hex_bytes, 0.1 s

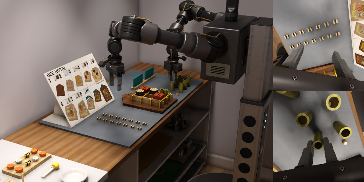R 224 855 2350, 0 100 0, 73 0 -69, 23. L -104 722 1914, 0 100 0, -53 0 85, 68. Base. Camera 1681, 0 36 93, 100 0 0

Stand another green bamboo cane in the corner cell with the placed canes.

800800800800800800D7F80080080080080080062E800800800
